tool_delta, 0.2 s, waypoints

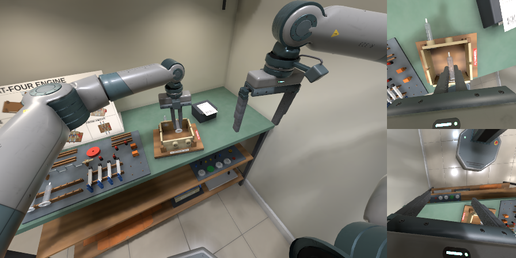R 200 306 349, 0 100 0, -97 0 -23, 128. L -76 465 519, 0 100 -1, 97 0 23, 16. Base. Head -13 43. Camera 578, 0 69 73, 100 0 0

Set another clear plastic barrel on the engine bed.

R500501499500500500500 L505507506499501500484 B500500500
